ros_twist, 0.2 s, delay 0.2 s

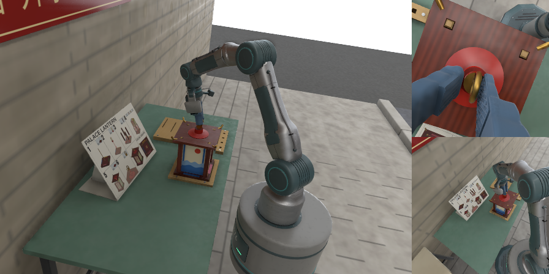R 220 -511 286, -22 9 -97, 34 94 1, 21. Base. Camera 580 738 985, -26 -82 -51, -96 24 11

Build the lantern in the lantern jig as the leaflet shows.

twist: {linear: {x: -0.002, y: -0.001, z: 0.002}, angular: {x: -0.15, y: -0.45, z: 0.00}}
gripper: {position: 0.022}
cmd_vel: {linear: {x: 0.000, y: 0.000}, angular: {z: 0.00}}
